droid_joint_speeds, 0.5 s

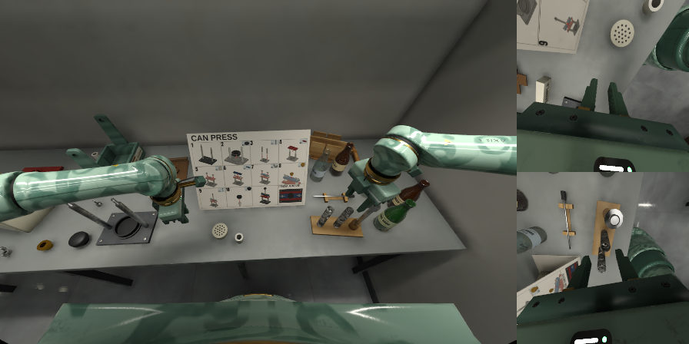R joints 100 61 -117 120 -122 82 -73, 380 -286 969, -1 0 -100, -95 -31 1, 45. L joints 70 55 -93 120 93 -93 19, 358 231 911, 0 0 -100, -97 -23 0, 21. Torso joints 398. Base. Head 0 52. Camera 122 0 1429, 62 0 -78, 0 -100 0

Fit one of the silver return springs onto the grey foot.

[-0.22, -0.06, -0.04, -0.09, -0.12, -0.19, 0.11, 0.59, 0.00, 0.00, 0.00, 0.00, 0.00, 0.00, 0.00, 0.81, 0.000, 0.000, 0.000, 0.000, 0.00, 0.00]
